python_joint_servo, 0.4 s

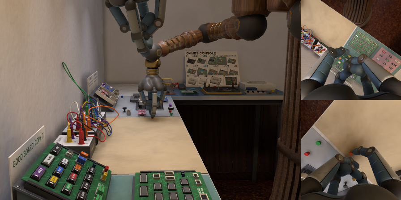R joints 85 88 -106 130 77 -79 41, 472 -423 29, 0 -1 -100, 100 9 0, 0, tips 0 21 148, 22 0 179, 0 -24 106, -22 0 179. L joints 74 104 -77 104 129 -99 24, 541 366 362, -22 -30 -93, -96 26 15, 0, tips 0 -20 149, 20 0 179, 0 24 107, -20 0 179. Torso joints 302. Base. Camera 581 1174 383, -6 -98 -18, -100 6 0
right.servo_j([1.487, 1.535, -1.857, 2.261, 1.349, -1.375, 0.708])
right.gripper.move(0.000)
right.move_thumb(0.000, 0.021, 0.148)
right.move_index(0.022, 0.000, 0.179)
right.move_middle(0.000, -0.024, 0.106)
right.move_ring(-0.022, 0.000, 0.179)
left.servo_j([1.287, 1.820, -1.336, 1.823, 2.260, -1.732, 0.416])
left.gripper.move(0.000)
left.move_thumb(0.000, -0.020, 0.149)
left.move_index(0.020, 0.000, 0.179)
left.move_middle(0.000, 0.024, 0.107)
left.move_ring(-0.020, 0.000, 0.179)
torso.move(0.302)
base.move(0.000, 0.000, 0.000)

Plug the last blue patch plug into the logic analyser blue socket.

right.servo_j([1.483, 1.519, -1.877, 2.251, 1.324, -1.368, 0.709])
right.move_thumb(0.000, 0.024, 0.143)
right.move_index(0.023, 0.000, 0.179)
right.move_middle(0.000, -0.025, 0.108)
left.move_thumb(0.000, -0.026, 0.141)
left.move_middle(0.000, 0.025, 0.112)
base.move(0.000, 0.000, -0.001)
